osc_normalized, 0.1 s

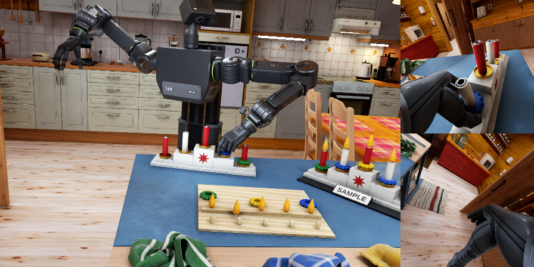R 493 -282 337, 0 0 -100, 100 0 0, 81, tips 13 -10 103, 18 89 104, 3 90 105, -11 90 102, -24 88 86. L 340 308 77, -16 -37 -92, -92 39 0, 32, tips 13 -9 104, 12 -68 105, 5 -38 53, -9 -35 47, -18 -35 43. Base. Camera 1519 724 480, -88 -39 -26, -42 91 7

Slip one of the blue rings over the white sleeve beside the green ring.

[0.000, 0.000, 0.000, 0.000, 0.000, 0.000, -1.00, 0.000, 0.000, 0.000, 0.000, 0.000, 0.000, 0.000, 0.000, 0.000, 0.000, 0.000, 0.000, 0.000, 0.000, 0.000, -0.002, 0.001, 0.009, 0.000, 0.000, 0.000, 0.59, -0.001, 0.031, 0.002, -0.006, -0.031, 0.006, 0.000, 0.000, 0.000, 0.000, 0.000, 0.000, 0.000, 0.000, 0.000, 0.000, 0.000, 0.000]
